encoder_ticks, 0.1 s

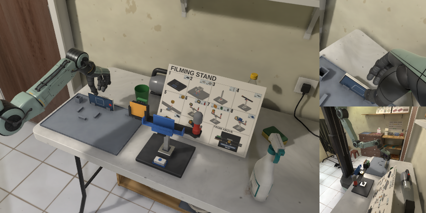R joints 3 19 90 5 -72 -8, 700 5 113, -1 0 -100, 100 9 -1, 22, tips 19 35 148, 31 77 150, 8 76 150, -13 49 80. Torso joints 673. Camera -86 -783 862, 68 39 -62, 51 -86 2
2080,2259,3066,2104,1230,1958,22,19,35,148,31,77,150,8,76,150,-13,49,80,673

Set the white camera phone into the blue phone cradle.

2079,2258,3013,2105,1289,1955,22,19,35,148,31,77,150,7,76,150,-13,48,79,673
